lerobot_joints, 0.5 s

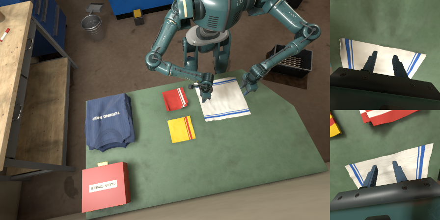R joints 74 41 -94 106 74 -79 -23, 422 -156 857, 0 0 -100, -100 1 0, 41. L joints 78 32 -99 101 77 -77 -19, 427 110 858, 0 0 -100, 100 -1 0, 42. Torso joints 422. Base. Camera 875 -401 1843, -39 -1 -92, 17 98 -8
{"right_j1.pos": 73.6, "right_j2.pos": 41.3, "right_j3.pos": -94.0, "right_j4.pos": 105.7, "right_j5.pos": 73.8, "right_j6.pos": -79.1, "right_j7.pos": -22.8, "right_grip.pos": 37, "left_j1.pos": 78.0, "left_j2.pos": 32.4, "left_j3.pos": -99.0, "left_j4.pos": 101.4, "left_j5.pos": 76.8, "left_j6.pos": -77.4, "left_j7.pos": -19.1, "left_grip.pos": 38, "t1.pos": 422.3, "forward.pos": 0.0, "left.pos": 0.0, "turn_left.pos": 0.0}

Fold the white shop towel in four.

{"right_j1.pos": 69.8, "right_j2.pos": 40.1, "right_j3.pos": -95.8, "right_j4.pos": 102.8, "right_j5.pos": 70.2, "right_j6.pos": -75.3, "right_j7.pos": -23.2, "right_grip.pos": 37, "left_j1.pos": 75.0, "left_j2.pos": 30.8, "left_j3.pos": -101.9, "left_j4.pos": 97.9, "left_j5.pos": 73.8, "left_j6.pos": -73.0, "left_j7.pos": -19.5, "left_grip.pos": 38, "t1.pos": 422.6, "forward.pos": 0.0, "left.pos": -0.1, "turn_left.pos": 0.0}
